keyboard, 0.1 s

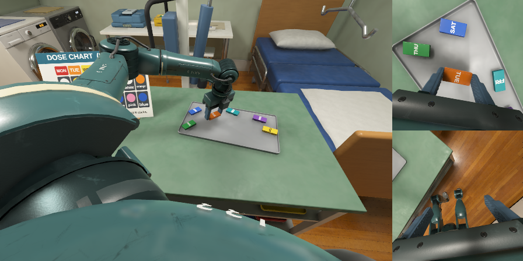R 372 154 38, 0 100 0, 71 0 -71, 110. L 73 446 513, -11 98 18, 85 -1 53, 57. Base. Head 45 47. Camera 500, 0 73 68, 100 0 0

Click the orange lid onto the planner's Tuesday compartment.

L> a20 r3 s5 q1 x10
